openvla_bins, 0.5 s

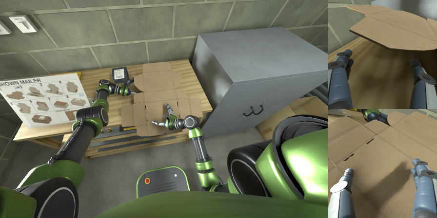R -20 31 769, -56 -42 71, 63 -77 4, 126, tips 0 -75 146, 12 74 147, -12 74 147. L -191 -176 882, 78 -36 52, 53 81 -24, 126, tips 0 75 145, 12 -74 147, -12 -74 147. Base. Head -10 57. Camera 694, 0 -55 -84

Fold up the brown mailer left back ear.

127 125 135 69 137 123 255 128 128 128 128 128 128 128 128 128 132 129 129 126 132 121 255 128 128 128 128 128 128 128 128 128 128 128 128 128 128
